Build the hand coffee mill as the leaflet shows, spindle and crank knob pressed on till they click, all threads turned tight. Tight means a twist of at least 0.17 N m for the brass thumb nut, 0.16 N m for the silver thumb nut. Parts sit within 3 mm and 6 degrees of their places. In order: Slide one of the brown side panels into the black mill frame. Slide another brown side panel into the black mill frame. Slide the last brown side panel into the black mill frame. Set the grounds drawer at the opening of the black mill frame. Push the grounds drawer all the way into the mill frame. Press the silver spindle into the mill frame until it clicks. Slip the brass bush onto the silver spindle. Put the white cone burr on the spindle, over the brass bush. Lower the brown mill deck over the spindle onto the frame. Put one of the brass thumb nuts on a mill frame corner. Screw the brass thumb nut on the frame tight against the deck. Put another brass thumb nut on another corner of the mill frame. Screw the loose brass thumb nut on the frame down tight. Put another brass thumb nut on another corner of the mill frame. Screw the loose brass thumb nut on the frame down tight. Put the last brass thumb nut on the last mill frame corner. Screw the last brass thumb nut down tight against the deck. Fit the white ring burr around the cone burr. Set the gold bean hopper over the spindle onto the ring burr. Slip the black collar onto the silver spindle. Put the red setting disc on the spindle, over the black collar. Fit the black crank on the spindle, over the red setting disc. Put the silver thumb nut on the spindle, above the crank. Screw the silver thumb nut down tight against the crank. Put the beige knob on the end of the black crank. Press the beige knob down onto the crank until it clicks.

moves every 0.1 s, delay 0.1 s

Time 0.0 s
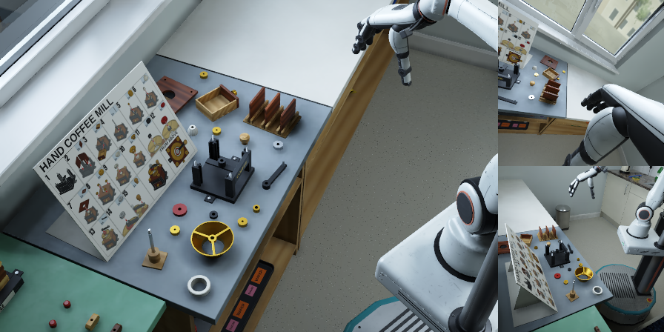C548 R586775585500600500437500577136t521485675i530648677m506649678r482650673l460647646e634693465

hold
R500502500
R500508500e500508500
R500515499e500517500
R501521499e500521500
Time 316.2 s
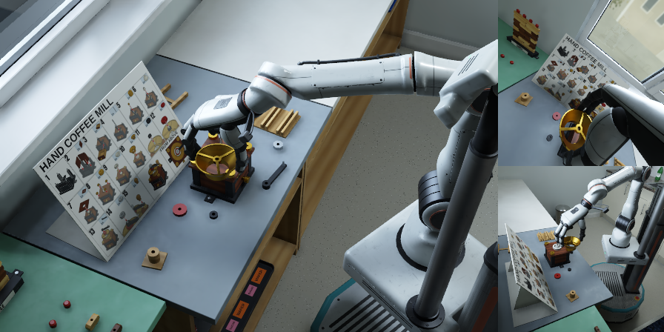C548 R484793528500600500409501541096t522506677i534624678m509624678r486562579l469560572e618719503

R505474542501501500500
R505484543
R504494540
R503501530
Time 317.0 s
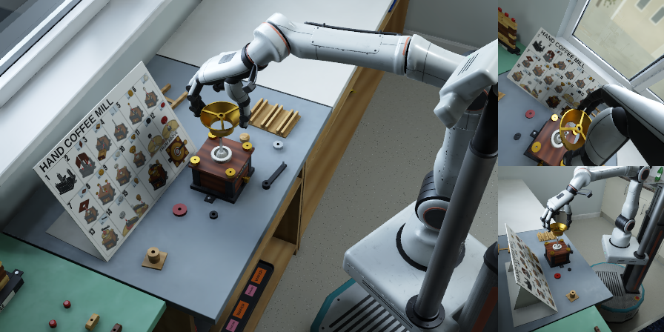C548 R486788551501600500409501541096t522506677i534624678m509624678r486562579l469560572e614720504

hold
hold
R502499500
hold
hold
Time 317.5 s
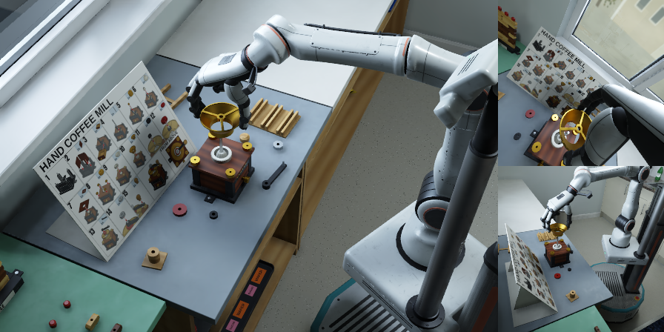C548 R486788551501600500409500541096t522506677i534624678m509624678r486562579l469560572e614720504

hold
R500504500
R500511499500501500500
R500516499500502499500
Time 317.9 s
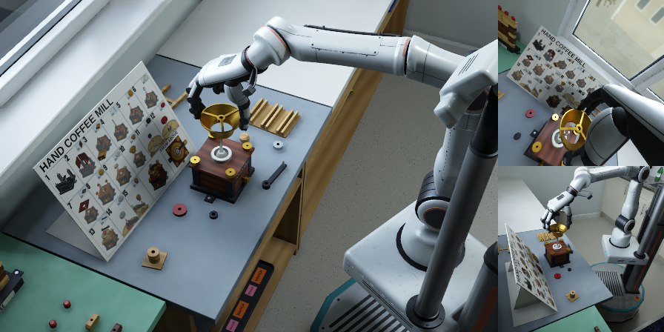C548 R486791551501600500409500542096t522506677i534624678m509624678r486562579l469560572e614720504

R500517498500502499500
R499516499501502499500
R500513499
R500507499
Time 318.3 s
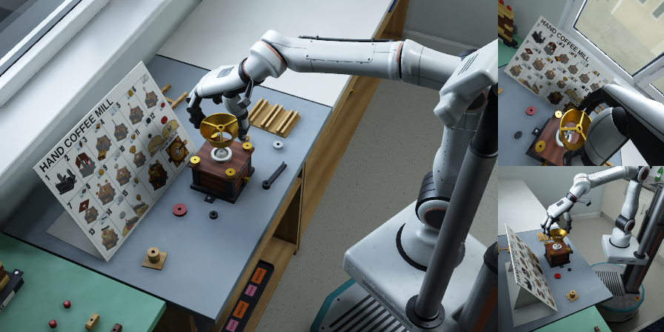C548 R485798550503600501410502544096t522506677i534624678m509624678r486562579l469560572e612720505

R501502500500500500500
R501501501
R501502501
R501502501
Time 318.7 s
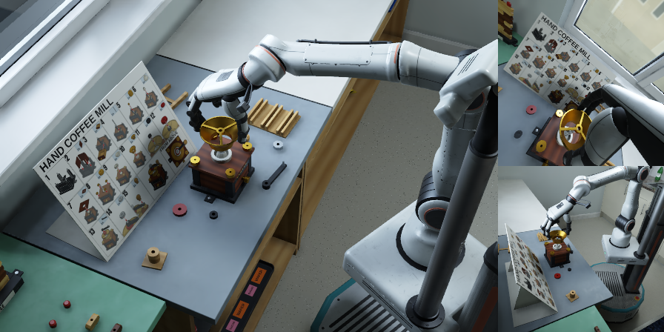C548 R485800550503600501410502544096t522506677i534624678m509624678r486562579l469560572e611720505

R501502501
hold
hold
hold
